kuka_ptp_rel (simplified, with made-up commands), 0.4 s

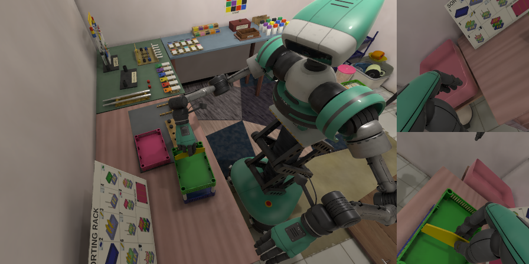R joints 61 20 -41 80 76 -83 -45, 548 -18 183, 2 6 -100, 8 99 6, 0, tips 15 39 124, 24 52 126, 6 53 125, -10 43 56, -22 42 51. L joints -5 57 34 123 62 -85 12, 426 419 235, 0 -1 -100, -100 1 0, 96, tips 15 12 123, 21 -106 124, 4 -106 125, -13 -107 122, -28 -104 102. Torso joints 247. Base. Camera 668 486 907, -20 -62 -76, -94 35 -4

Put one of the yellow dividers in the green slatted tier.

R: PTP_REL {A1 0.02, A2 -0.24, A3 -0.19, A4 -0.35, A5 -0.07, A6 0.01, A7 -0.21}
R: SET_thumb({thumb_x 1.2, thumb_y 0.1, thumb_z -0.9})
L: PTP_REL {A1 0.00, A2 -0.03, A3 0.00, A4 -0.13, A5 0.02, A6 0.06, A7 -0.11}
